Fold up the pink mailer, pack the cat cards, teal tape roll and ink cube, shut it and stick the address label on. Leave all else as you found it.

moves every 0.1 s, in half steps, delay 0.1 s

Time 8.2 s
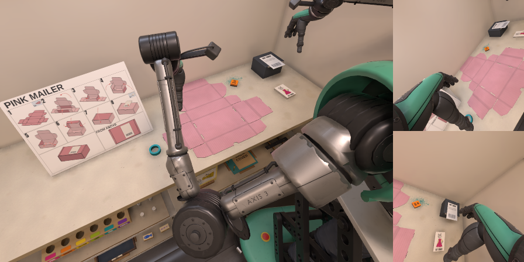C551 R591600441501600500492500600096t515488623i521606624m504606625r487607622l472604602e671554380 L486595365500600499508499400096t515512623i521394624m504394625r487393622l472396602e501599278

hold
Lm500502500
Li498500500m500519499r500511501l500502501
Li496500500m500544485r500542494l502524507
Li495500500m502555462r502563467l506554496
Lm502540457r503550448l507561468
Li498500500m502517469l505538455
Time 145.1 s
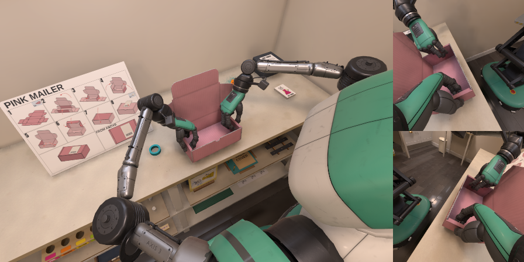C551 R534652385526595482412516456004t513545624i524563624m506565624r490544556l478541551e620597380 L487652359499593462413481454004t514460624i522441623m506440622r490457555l478458551e453618290

B520501488
B513501492
B506500496
hold
hold
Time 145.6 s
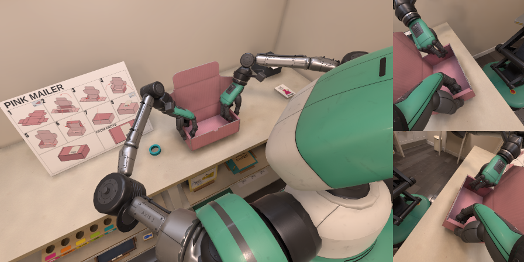C551 R534652393525595482410516459004t513545624i524563624m506565624r490544556l478541551e620597384 L486652368498593462412481457004t514460624i522442623m506440622r490457555l478458551e450618298

hold
hold
R495508498501498502500 L504510503500498500500
R495516498 L505518502
R494520496501498502500 L505522502
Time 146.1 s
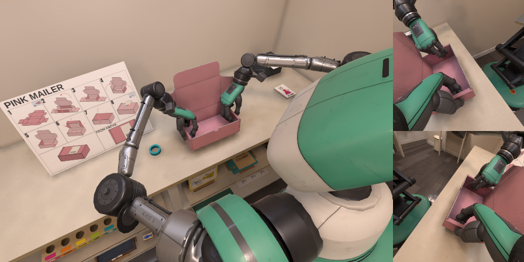C551 R534653393525595482410516459004t513545624i524563624m506565624r490544556l478541551e620598384 L487653368498593462412481456004t514460624i522442623m506441622r490457555l478458551e450619297

R494518496501498502500t504523489i499494498m499494498 L505518502t503480492i499506498m500506497
R495512498t501508497i500498499m500498499 L505510502t501493498i500502499m500502499
R496504497t500499500i500501500m500501500 Lt501500500i500499500m500499500
R496498497t500499500m500502500 L504496503t500500499i500498500m500498500
R497494499t500499499i500502500m500503500 Lt500500499i500497500m500497500
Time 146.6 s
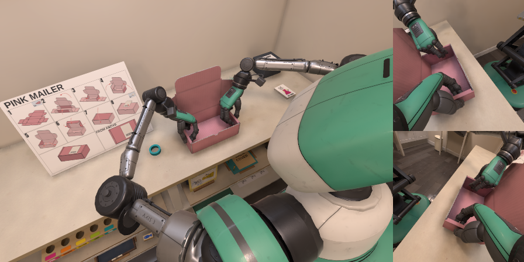C551 R534656393525595482411515458008t513542624i524564624m506565624r490544556l478541551e620599384 L487657368498593463412481456008t514464625i522442623m506441622r490457555l478458551e451620297

Rt500500499i500503500m500503500 L501496502t500500499i500497500m500497500
Rt500495500i500507501m500506501r500499501l500499501 Lt501505499i500493501m500493501r500501502l500501501
Rt501485500i500508501m500507501r500497503l500500503 Lt501511499i501491501m500492502l500500503
Rt502482499i500505501m500504501r500496505l501499503 L502498499t502512500i501493502m500494503r500501505l500501504
Rt502489500i500501501m500501501r500498506l501499506 Lt501506500i501497501l501502506
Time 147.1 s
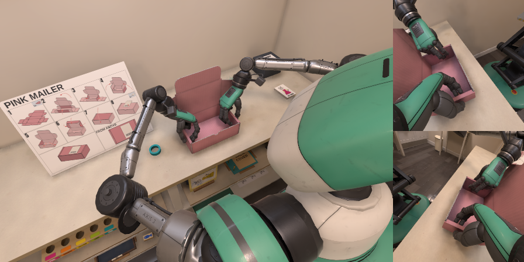C551 R534655393524595483411515458026t513531624i524572625m506573625r490541558l478541553e619599384 L487656368499593463412481456025t514472624i523432624m506432623r490458557l478458553e451620298

Rt501497500i500498500m500498500 Li501501501m500501501r500501506
R502498499i500496500m500497500r500500503l500500503 L499498498t500498500r500501505l501500502
Rm500496500r500500502l500500502 Lr500502503l500500502
R502498499t500501500r500500502 L501498497r500500502
Rr500500502
